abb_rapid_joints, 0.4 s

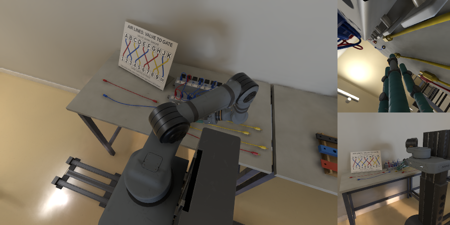R joints 94 40 80 88 15 91 -108, 69 -418 37, 92 3 -38, -38 -1 -93, 30. Torso joints 837. Base. Camera -36 100 801, 19 -54 -82, -95 -32 0
MoveAbsJ [93.6,39.7,80.2,87.8,14.9,91.2,-108.1], vmax, fine, tool0;
g_MoveTo 29.8;
Set_torso [837.4];
Set_base [0.0,0.0,0.0];

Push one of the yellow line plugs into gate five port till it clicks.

MoveAbsJ [91.7,39.9,82.7,87.1,17.3,89.0,-108.3], vmax, fine, tool0;
g_MoveTo 25.9;
Set_base [0.1,0.0,0.0];
